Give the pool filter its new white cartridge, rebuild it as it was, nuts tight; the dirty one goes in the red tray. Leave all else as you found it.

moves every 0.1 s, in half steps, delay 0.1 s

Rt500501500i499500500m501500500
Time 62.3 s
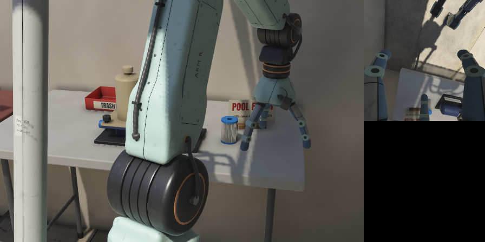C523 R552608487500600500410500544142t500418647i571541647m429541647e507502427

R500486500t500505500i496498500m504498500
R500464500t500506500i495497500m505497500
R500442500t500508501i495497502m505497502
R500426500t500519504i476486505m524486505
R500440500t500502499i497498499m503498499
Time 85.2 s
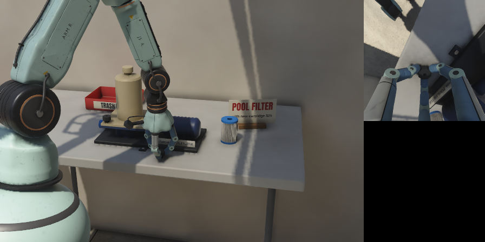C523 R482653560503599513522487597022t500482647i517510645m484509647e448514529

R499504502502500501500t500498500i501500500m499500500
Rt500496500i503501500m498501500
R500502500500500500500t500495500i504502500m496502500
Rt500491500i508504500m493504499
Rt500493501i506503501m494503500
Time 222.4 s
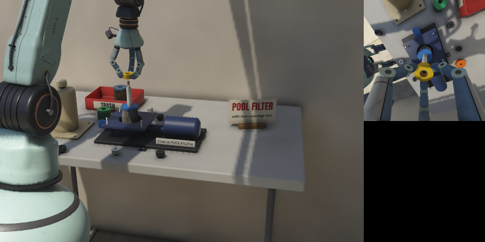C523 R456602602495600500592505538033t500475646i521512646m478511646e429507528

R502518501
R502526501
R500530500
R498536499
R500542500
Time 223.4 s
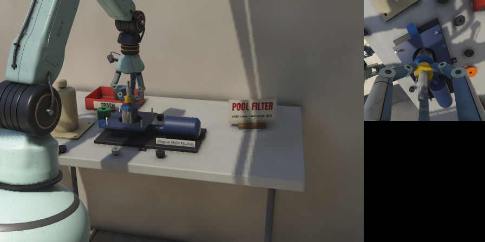C523 R456624602495600499592505538033t500475646i521511646m478511646e432512536

R500516500t500508497i494495497m507495497
Rt500503499i498498499m502498499
R500502500t500499500i501501500m499501500
Rt500497500i502502500m497502500
Rt500495500i504503500m495503501
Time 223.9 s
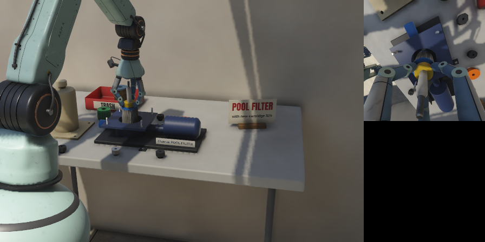C523 R456627602495600500592505538036t500473647i522512646m478512645e432514538

Rt500493500i507505501m492505501
Rt500495500i508506501m491506501
Rt500498500m491506502
R500500500i502501500m496503501
Rt500496500i503502500m497502500
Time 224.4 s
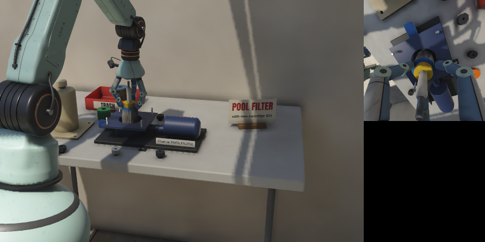C523 R456627602495600500592505538054t500466647i530518647m469518647e432514538

R500492500t500495500i503502500
R500484500
R500472500
R500458500
R500442500
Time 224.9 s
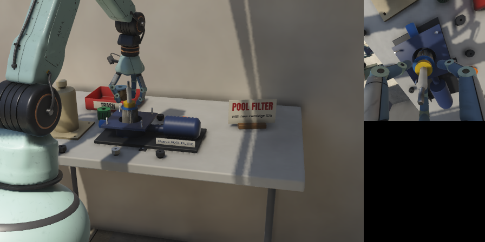C523 R456622602495600500592505538061t500461647i533519647m467519646e432513536

R500432500
R500428500
R500428503
R497450524500490500500
R494480553500478500500
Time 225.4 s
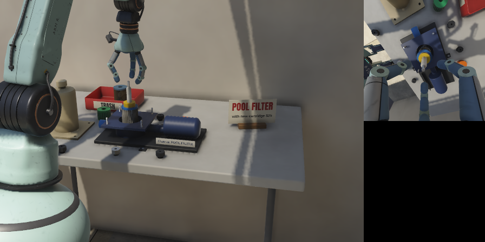C523 R456604603495600500592504539061t500461647i533519647m467519646e429508530

R486520570501472498500
R479548575501472498500
R472562568501472498500
R465566565503470497500
R457566561503472497500
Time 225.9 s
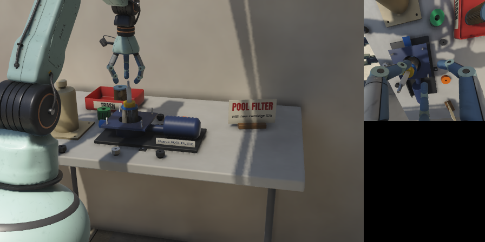C523 R451613621497600499579503562061t500461647i533519647m467519646e430517543

R453566557501472498500
R448566553503472500500
R444564549504472498500
R438564544503472497500
R435562538501472498500
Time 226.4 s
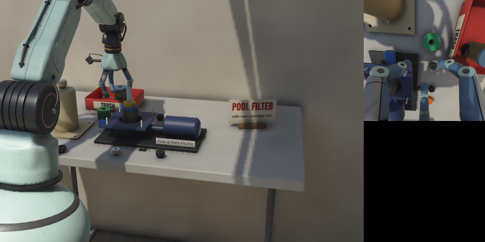C523 R437631636499600499560501580061t500461647i533519647m467519646e427530558

R445550529501476498500
R459534520501482498500
R478518510
hold
R500500500502500501500
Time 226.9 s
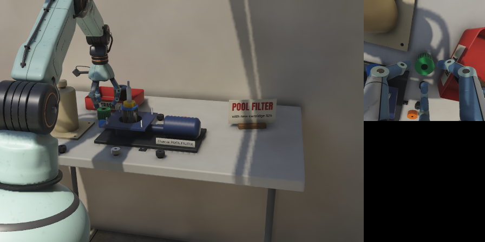C523 R426641642500600500546500589061t500461647i533519647m467519646e421539565

hold
hold
R500514500
R501530498t500505500i496497500m504498500
R501536498
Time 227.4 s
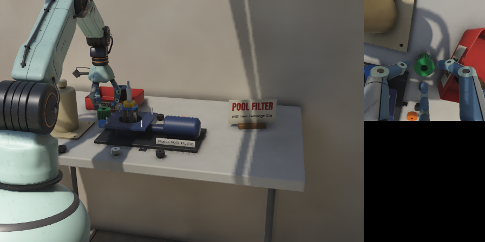C523 R426643642500600500546500589061t500461647i533519647m467519646e421539566

R500534500t500505500i496497500m504498500
R500524500t500505500i496498500m504498500
R500512500t500505500i496498500m504498500
Rt500505500i496498500m504498500
R500502500t500501500i499500500m500499500
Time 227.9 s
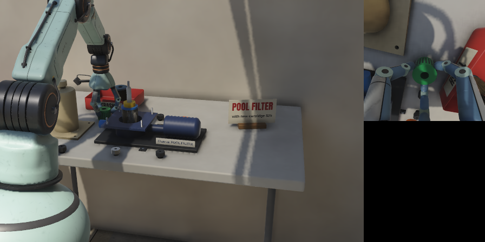C523 R426649642500600500546500589047t500470647i527516647m473516647e421542568

Rt500505498i493496498m506496498
Rt500510496i487492495m513492495
Rt500513495i483490493m517490493
hold
hold
R500496500
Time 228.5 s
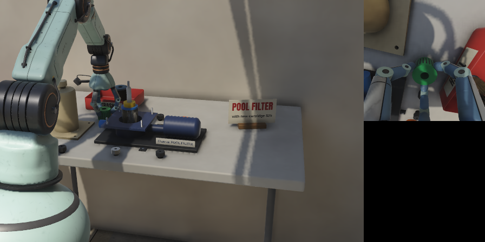C523 R426649642500600500546500589044t500471646i526515646m474515646e421542568

R500488500
R500478500
R501466498
R504444495500508500500
R507424492500516500500
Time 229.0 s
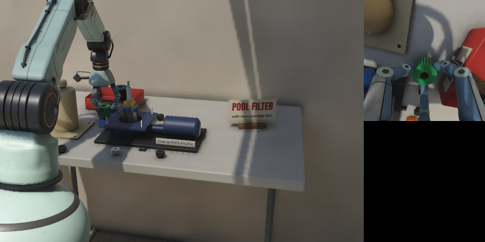C523 R426645642500600500546500589044t500471646i526515646m474515646e421540566

R511408488500522500500
R514400483500526500500
R516398479498526499500
R518398476497524500500
R522398472499524502500
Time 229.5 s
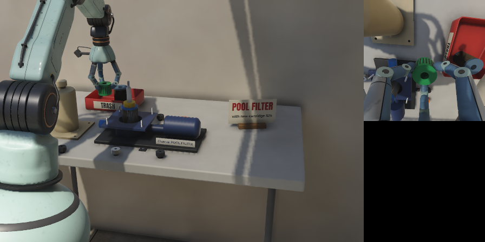C523 R429620638500600500563499578044t500471646i526515646m474515646e422528557

R527404466500526500500
R535416454500526500500
R546430439498526499500
R556460427497526500500
R561488421499524502500i485490494m517492494
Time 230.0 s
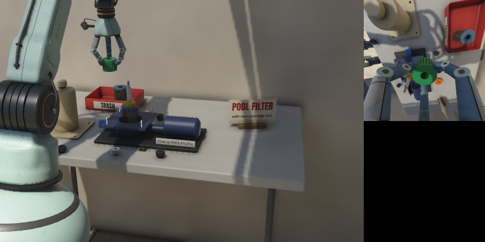C523 R438596626500600501580500560044t500471646i526515646m474515646e424515542

R565502416500524500500
R561508418498524499500
R548510433498520499500
R534510455498514499500
R516506479
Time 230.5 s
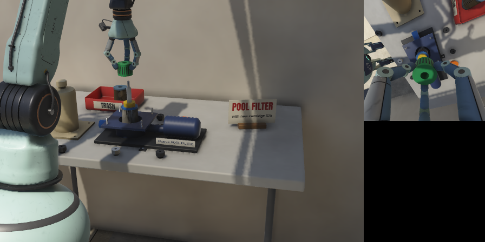C523 R452596606500600500590500543043t500471646i526515646m474515646e427506527

R505500494
hold
hold
R497510500
R497520500
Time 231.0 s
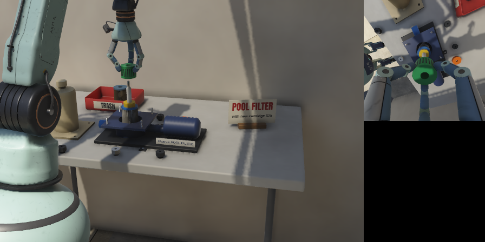C523 R456596602500600500592500539043t500471646i526515646m474515646e427506526

R500528500
R500530500
R500534500
R498540499
R500550500i484491493m515491494
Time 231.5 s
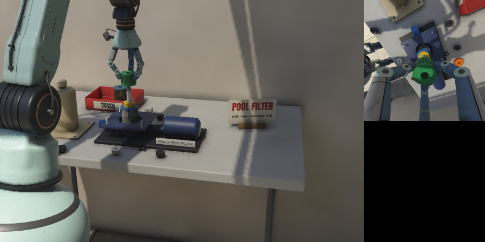C523 R455604602500600500592500539043t500471646i526515646m474515646e427507528

R500556500
R500550500
R500538500
R500524500
R500512500500502500500t500509497i488493495m512494495
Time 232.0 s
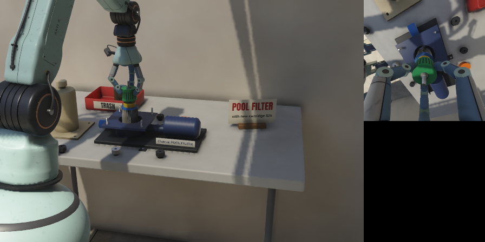C523 R455617602500600500592500539043t500471646i526515646m474515646e429510533

Rt500503499i496498499m504498499
Rt500499500i501500500m499500500
R500498500t500497500i503501500m497501500
Rt500495500i504502500m496502500
R500500500t500492500i506504500m494504500
Rt500494500i505503500m496503500
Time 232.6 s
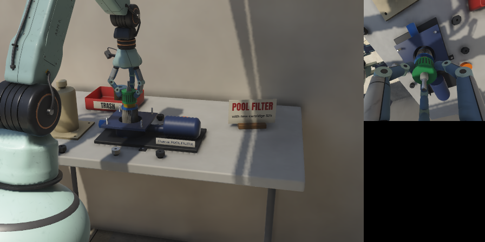C523 R455618602500600500592500538050t500467646i529516646m471516646e429510533

Ri503502500
R500496500t500498500i502501500m498501500
R500490500
R500478500
R500466500
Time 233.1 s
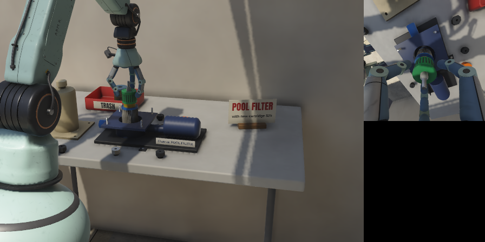C523 R455617602500600500592500538062t500461646i534519646m466519646e429510533

R500454500
R500440500
R507446514
R521474540
R538512560
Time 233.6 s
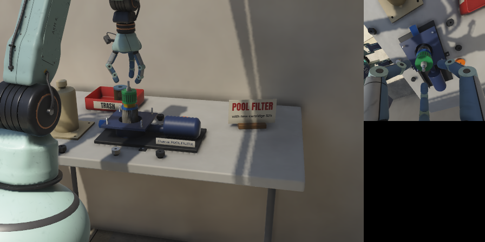C523 R456604603500600500592500538063t500460646i534520646m466520646e428507529

R550546565
R556564560
R562570554
R566572550
R571572544
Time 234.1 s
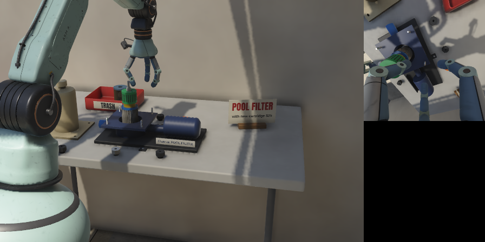C523 R469615619500600499592501538063t500460646i534520646m466520646e437521546

R572572536
R576576529
R577576525
R578576518
R569568512
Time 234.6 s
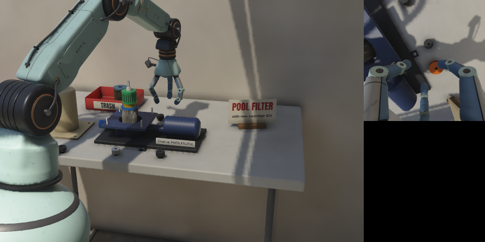C523 R489635628500600499592501538063t500460646i534520646m466520646e449542558

R553552506
R533532502
R513514501
R503504500
hold
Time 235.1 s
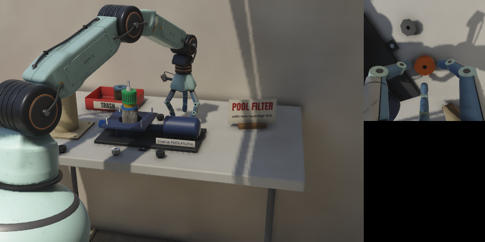C523 R501647630500600499592500538063t500460646i534520646m466520646e456556562

hold
hold
R500512500
R502526501t500504500i496498500m504498500
R502532501
R500530500t500504500i496498500m504498500
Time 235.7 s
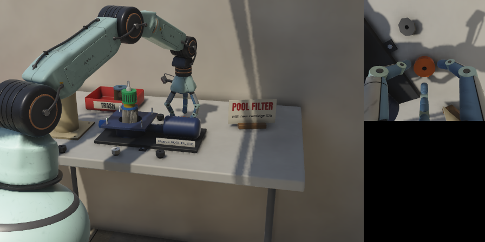C523 R501649630500600500592500538062t500461646i533519646m466519646e457557562

R498520499t500504500i496498500m504498500
R500510500t500504500i496498500m504498500
R500504500t500504500i496498500m504498500
Rt500504500i496498500m504498500
Rt500501500i496498500m504498500
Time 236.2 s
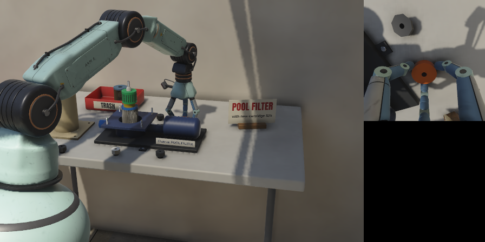C523 R501654630500600500592500538049t500467646i528516646m472516646e457559563

Rt500503499i495497498m505497498
Rt500508498i489493496m511493496
Rt500513495i484491493m516490493
Rt500513496
R500496500t500512496i485492494
R500488500
R500478500
R500466500
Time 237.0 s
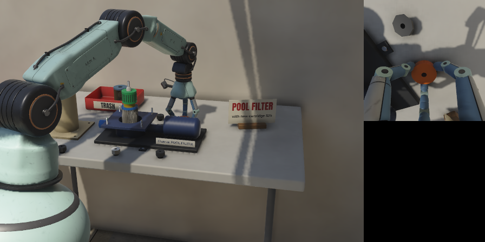C523 R501653630500600500592500538044t500470646i526515646m474515646e457559563

R497444497
R490422494
R482404490
R479394487
R476392485
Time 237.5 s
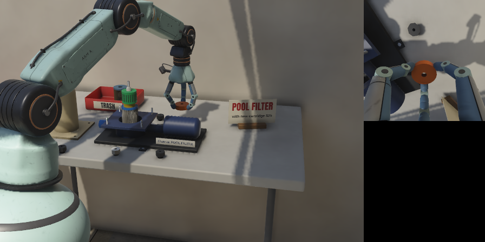C523 R499636629500600500592500538044t500470646i526515646m474515646e454548559

R470394482
R463398478
R456406475
R442420466
R429438456
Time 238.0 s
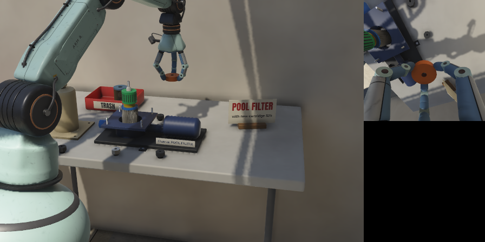C523 R490608623501600500592499538044t500470646i526515646m474515646e446529550

R416462447
R410488442
R407504442
R408510444
R428510455
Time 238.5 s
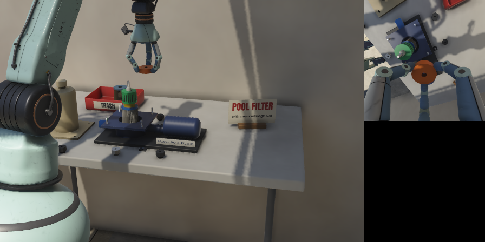C523 R467600609501600500592499538044t500470646i526515646m474515646e432511534

R450508469
R476504485
hold
hold
hold
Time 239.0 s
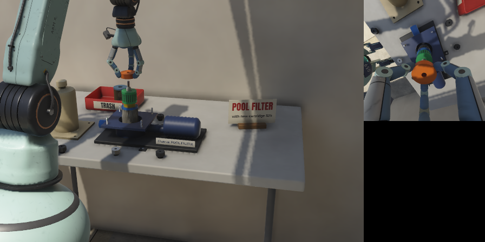C523 R456601602500600500592500538044t500470646i526515646m474515646e427506527

R499510502
R499520502
R500528500
R500532500
R500536500
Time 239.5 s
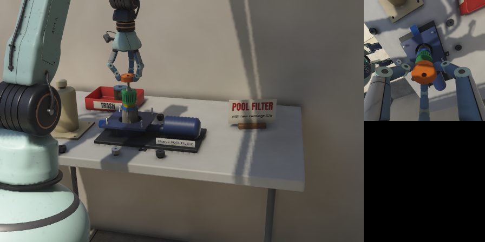C523 R455605602500600500592500538044t500470646i526515646m474515646e428507529

R500538500
R500530500
R500516500t500509497i489495496m512493495
Rt500503499i496498499m504498499
Rt500499500i501500500m499500500
